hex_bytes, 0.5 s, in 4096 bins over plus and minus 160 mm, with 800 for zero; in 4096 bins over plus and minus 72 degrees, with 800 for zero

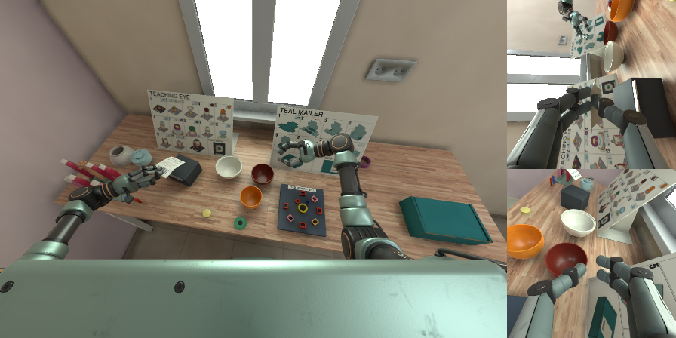R 121 582 441, -79 56 24, 7 -31 95, 13, tips 0 -16 145, 12 15 146, -12 14 147. L -372 571 347, 84 11 52, -9 99 -6, 0, tips 0 6 145, 12 -7 146, -12 -6 146. Base. Head 0 57. Camera 738, 0 84 54, 100 0 0

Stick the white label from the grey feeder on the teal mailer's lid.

7F982B83B7F17FC80EE408008008008008008008008008009CE6E5CF47FC7E67FFFFF800800800800800800800800800800800800800800
